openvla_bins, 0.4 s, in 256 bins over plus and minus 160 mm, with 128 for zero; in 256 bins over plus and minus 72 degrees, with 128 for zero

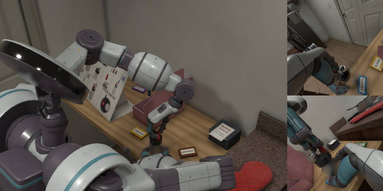R 60 263 1685, 11 -25 96, 99 4 -11, 59, tips 22 16 153, 29 96 155, 6 96 154. L 66 168 1608, 3 79 61, 92 -26 29, 8, tips 29 -43 153, 34 -71 155, 8 -72 154. Base. Camera 1299, -3 -80 -60

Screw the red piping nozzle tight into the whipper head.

128 128 128 128 128 128 96 128 128 128 128 128 128 128 128 128 126 96 104 128 115 116 60 123 135 128 127 118 128 129 120 128 128 128 128
